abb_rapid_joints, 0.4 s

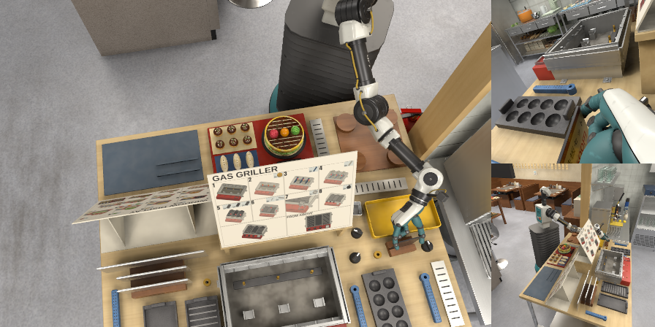R joints 40 44 43 -28 -70 149, 442 -805 91, 45 -68 -57, -83 -55 0, 49, tips 15 3 124, 15 87 125, 6 45 63, -10 42 56, -22 42 51. Torso joints 285. Base. Camera 72 -1252 1538, -15 34 -93, 94 35 -2
MoveAbsJ [40.4,43.6,43.0,-27.9,-70.3,149.0], vmax, fine, tool0;
g_MoveTo 48.6;
Set_thumb [15.0,2.6,124.1];
Set_index [15.5,87.1,125.3];
Set_middle [6.2,45.4,62.8];
Set_ring [-10.0,42.2,56.2];
Set_little [-21.8,41.6,50.7];
Set_torso [284.8];
Set_base [0.0,0.0,0.0];

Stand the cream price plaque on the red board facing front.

MoveAbsJ [40.5,44.1,44.4,-27.3,-71.4,147.9], vmax, fine, tool0;
g_MoveTo 33.2;
Set_thumb [15.2,12.8,124.9];
Set_index [15.2,78.7,126.0];
Set_middle [6.2,45.5,62.6];
Set_ring [-10.1,42.5,56.0];
Set_little [-21.5,41.8,50.5];
